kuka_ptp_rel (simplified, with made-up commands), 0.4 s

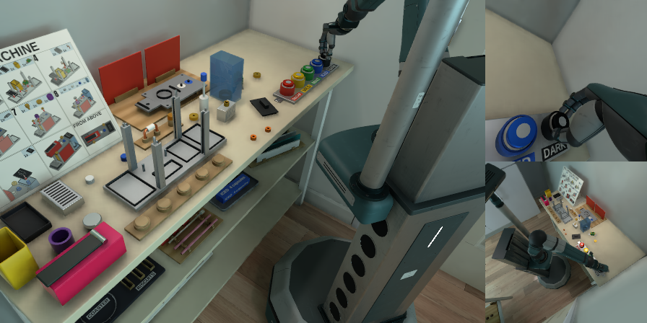R joints 11 20 113 9 0, 606 -86 893, 2 0 -100, 98 -18 2, 30, tips 15 23 124, 24 68 125, 7 68 125. Torso joints 525. Base. Camera -496 670 1471, 69 -29 -66, -33 -94 7

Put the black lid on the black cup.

PTP_REL {A1 -0.01, A2 0.05, A3 0.03, A4 -0.08, A5 0.01}
GRIP(37.2)
SET_thumb({thumb_x -1.0, thumb_y -15.0, thumb_z 2.0})
SET_index({index_x 1.0, index_y 9.2, index_z 1.0})
SET_middle({middle_x 0.1, middle_y 8.9, middle_z 1.6})
